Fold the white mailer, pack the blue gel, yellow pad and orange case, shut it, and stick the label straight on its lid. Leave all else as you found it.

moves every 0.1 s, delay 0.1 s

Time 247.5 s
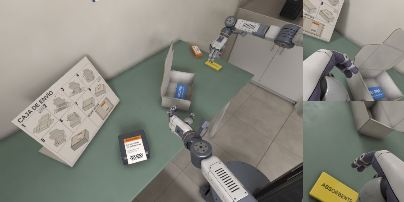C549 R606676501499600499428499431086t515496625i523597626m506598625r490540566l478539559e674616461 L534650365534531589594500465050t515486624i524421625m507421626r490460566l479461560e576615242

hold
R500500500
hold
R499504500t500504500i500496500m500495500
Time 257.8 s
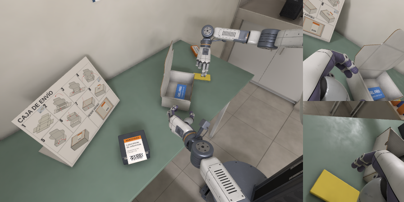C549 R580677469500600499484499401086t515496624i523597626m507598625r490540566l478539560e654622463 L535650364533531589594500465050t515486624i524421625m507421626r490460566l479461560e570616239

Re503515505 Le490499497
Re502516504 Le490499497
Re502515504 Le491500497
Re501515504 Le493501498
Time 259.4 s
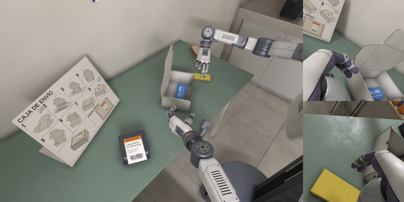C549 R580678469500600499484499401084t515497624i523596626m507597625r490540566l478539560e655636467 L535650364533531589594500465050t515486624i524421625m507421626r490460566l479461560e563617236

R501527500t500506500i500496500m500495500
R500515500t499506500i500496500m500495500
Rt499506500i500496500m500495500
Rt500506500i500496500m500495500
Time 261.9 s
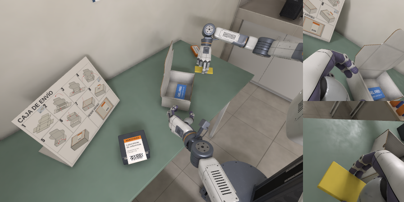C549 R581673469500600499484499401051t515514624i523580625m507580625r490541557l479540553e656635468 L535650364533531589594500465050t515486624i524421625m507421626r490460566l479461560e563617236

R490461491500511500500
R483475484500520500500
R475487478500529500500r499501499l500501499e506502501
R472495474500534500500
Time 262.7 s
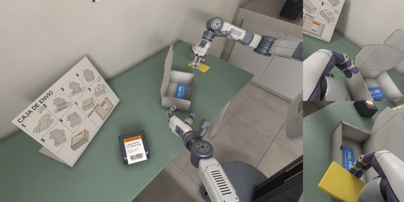C549 R567657456500600500432499427051t515514624i523580625m507580625r490542556l478542551e658634468 L535650364533531589594500465050t515486624i524421625m507421626r490460566l479461560e563617236

R471501473499534501500
R472501473500534501500
R472501474500534501500
R471501474500534500500
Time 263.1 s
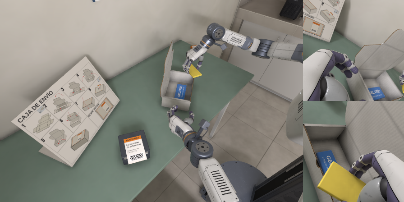C549 R557658447499600500409499459051t515514624i523580625m507580625r490542556l478542551e654637466 L535650364533531589594500465050t515486624i524421625m507421626r490460566l479461560e563617236

R471502474500534500500
R474507476500531500500
R479515480500526501500
R487527488500518500500
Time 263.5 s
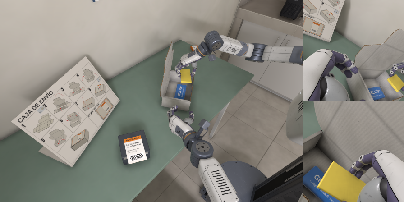C549 R545659435499600500400499507051t515514624i523580625m507580625r490542556l478542551e643640459 L534650364533531589594500465050t515486624i524421625m507421626r490460566l479461560e563617236

R493539494500509500500
R498544499500503500500
R500544500
R501536500
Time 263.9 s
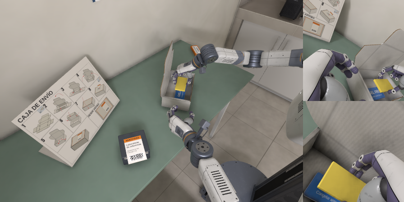C549 R542672432499600500403499524051t515514624i523580625m507580625r490542556l478542551e641647454 L535650364533531589594500465050t515486624i524421625m507421626r490460566l479461560e563617236

R500530500
R500519500
R500510500
hold
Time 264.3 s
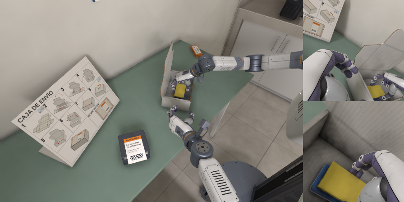C549 R542684432499600500403499524051t515514624i523580625m507580625r490542556l478542551e644651452 L535650364533531589594500465050t515486624i524421625m507421626r490460566l479461560e563617236

hold
Rt500508500i500496500m500496500
Rt500499500i500499500m500499500
Rt500498500i500502500m500502500
Rt500496500i500504500m500504500
Rt500491500i500511500m500511500r500499502l500499501
Rt500485500i500516500m500516500r501497503l501497503
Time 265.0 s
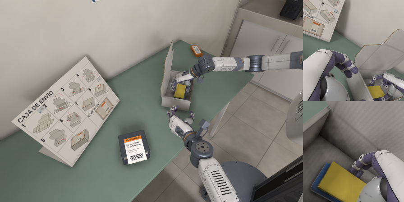C549 R542684432499600500403499524056t515511624i523582625m507582625r490542556l478542551e644652452 L535650364533531589594500465050t515486624i524421625m507421626r490460566l479461560e563617236

Ri500512500r500499506l500499504
Rt500494500r500499504l501499503
Rr500500503l500501504
Rr500500502
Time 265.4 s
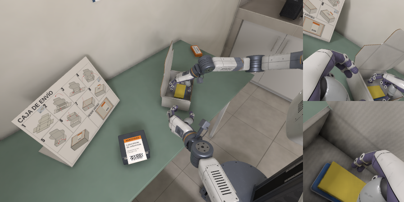C549 R542684432499600500403499524086t515496624i524597626m507597625r490540561l478540555e644652451 L535650364533531589594500465050t515486624i524421625m507421626r490460566l479461560e563617236

R500486500r500500502l500500503
R500461500r500500502
R500440501r500500502
R501434503r500500502e486472513
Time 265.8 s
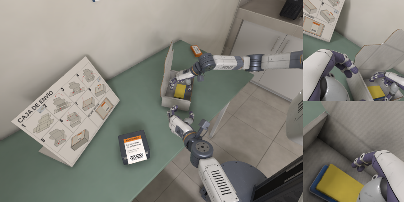C549 R542681432499600500403499524086t515496625i524598626m507598625r490540564l478540558e643650452 L534650364533531589594500465050t515486624i524421625m507421626r490460566l479461560e563617236

R505444513501499500500l501499501
R510459528502497500500
R518478545503495500500
R523492558504493500500
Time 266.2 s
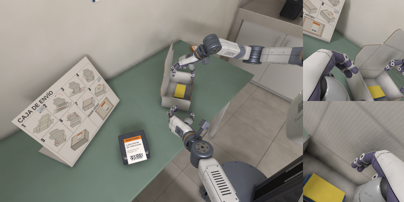C549 R543659435499600501403498523086t515496625i524598626m507598625r490540566l479539559e640640458 L534650364533531589594500465050t515486624i524421625m507421626r490460566l479461560e563617236

R527500566505492500500
R527502569505492500500
R527502568505492501500
R527502567505493501500
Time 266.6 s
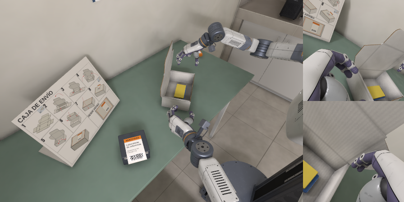C549 R552655461498600508401497512086t515496625i524598626m507598625r490540566l479539560e654636466 L535650364533531589594500465050t515486624i524421625m507421626r490460566l479461560e563617236

R528502569505493500500
R527501568505492500500
R527502567505492500500
R527502567506492501500
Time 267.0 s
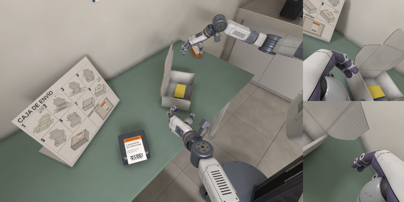C549 R562656488496599513400496502086t515496625i524598626m507598625r490540566l479539560e666632471 L535650364533531589594500465050t515486624i524421625m507421626r490460566l479461560e563617236

R527502567506493501500
R528501569506493501500
R527502567506492500500
R527505567506492500500
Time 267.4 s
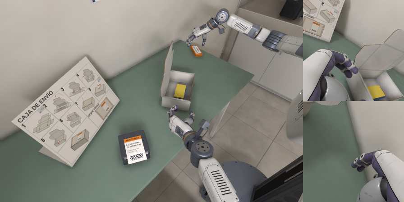C549 R572656514493598520401495491086t515496625i524598626m507598625r490540566l479539560e669629473 L535650364533531589594500465050t515486624i524421625m507421626r490460566l479461560e563617236

R523512559505493500500
R519522547504495500500
R512535529503496500500
R506547514
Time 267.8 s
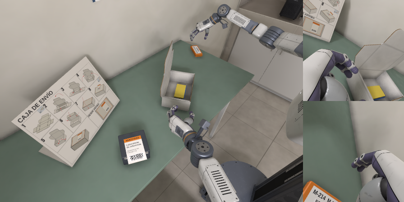C549 R581661537491596525402495482086t515496625i524598626m507598625r490540566l479539560e662624473 L535650364533531589594500465050t515486624i524421625m507421626r490460566l479461560e563617236

R502545504
R500527501
hold
hold
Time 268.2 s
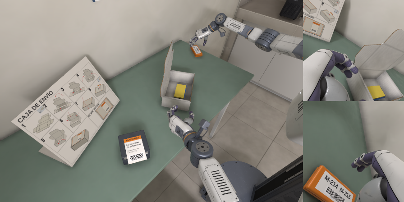C549 R582675541490596526402495480086t515496625i524598626m507598625r490540566l479539560e658627471 L535650364533531589594500465050t515486624i524421625m507421626r490460566l479461560e563617236

hold
hold
hold
R500516501t500504500i500496500m499495500
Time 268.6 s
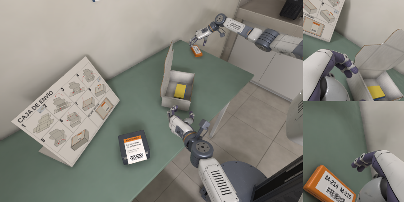C549 R582676541490596526402495480086t515496625i524598626m507598625r490540566l479539560e658627471 L535650364533531589594500465050t515486624i524421625m507421626r490460566l479461560e563617236

R499530502
R499536501t500504500i500496500m500495500
R498527501t500503500i500496500m500495500
R499515500t500503500i500496500m500495500
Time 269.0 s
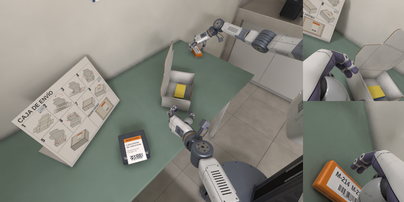C549 R582686542490596526402495480076t515501625i523593626m506592625r490540566l479539560e653628470 L534650364533531589594500465050t515486624i524421625m507421626r490460566l479461560e563617236

Rt500503500i500496500m500495500
Rt500503500i500496500m500495500
Rt500503500i500496500m500495500
Rt500503500i500496500m500495500
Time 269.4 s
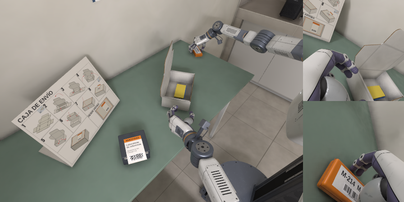C549 R582688542490596526402495480067t515505625i523587626m506586625r490540566l479539560e650627469 L535650364533531589594500465050t515486624i524421625m507421626r490460566l479461560e563617236

Rt500503500i500496500m500495500
Rt500503500i500496500m500495500
Rt500503500i500496500m500495500
Rt500504500i500495500m500495500
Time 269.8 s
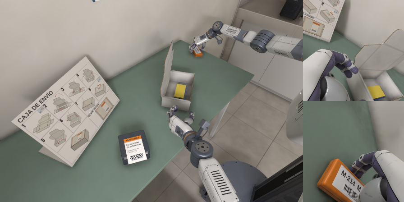C549 R582688542490596526402495480059t515507625i523583626m506580625r490540566l479539560e650627469 L535650364533531589594500465050t515486624i524421625m507421626r490460566l479461560e563617236

Ri500495500m500495500
Rt500499500i500495500m500495500
R500498501i500495500m500500499
R500490501i500495500m500501500
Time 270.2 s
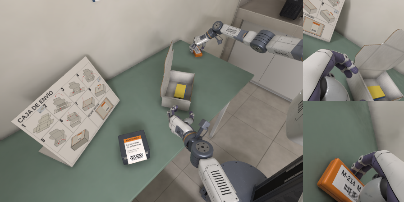C549 R582688542490596526402495480052t515508625i523576626m506575626r490540566l479539560e650627469 L535650364533531589594500465050t515486624i524421625m507421626r490460566l479461560e563617236

R500479500i500495500
R500465500t500504500i500499500m500498500e521496507
R500458500500501500500t501511500i500497499m500495499r500501498l500501498
R500467500t501516499i499494499m500493498r500500497l501500497
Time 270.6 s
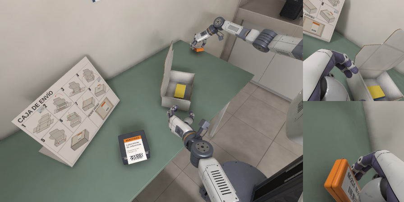C549 R582679542490596526402495480052t515508625i524574626m506575625r490540566l479539560e654627470 L534650364533531589594500465050t515486624i524421625m507421626r490460566l479461560e563617236

Ri499493498m500493498r500500497l501500497
Rt501516498i499491498m500492498r500500497l501500497
Rr500500497
R500500500r500500497l500500498
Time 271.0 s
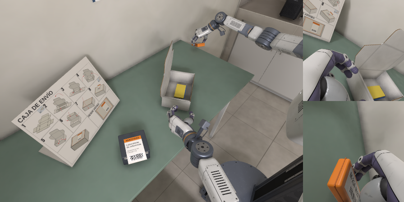C549 R582673542490596526402495481049t515509625i523574625m506574625r490540562l479539556e658625472 L534650364533531589594500465050t515486624i524421625m507421626r490460566l479461560e563617236

R500487498t500516499r500500497l500500498
R499466496
R495456488501501500500r500501498l500501498
R489464473503503500500
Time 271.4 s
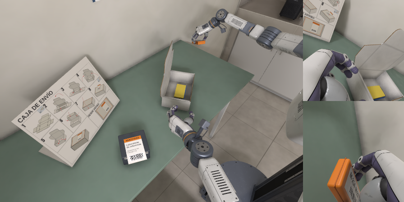C549 R581666541490596526402495481049t515509624i523573625m506574625r490540559l479540553e659624473 L534650365533531589594500465050t515486624i524421625m507421626r490460566l479461560e563617236

R483481457504505500500
R479493447505506501500r499501499l500501499
R477498442505506502500
R477500440506506502500
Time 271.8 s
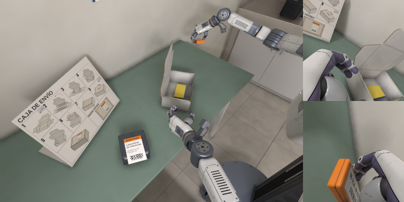C549 R577658528492595532401496487049t515509625i523573625m506574625r490541557l479541552e670627473 L535650364533531589594500465050t515486624i524421625m507421626r490460566l479461560e563617236

R476500439506507501500r500501499l500501499
R476500440505507501500e497508497
R476500440505507501500
R477500441505506501500
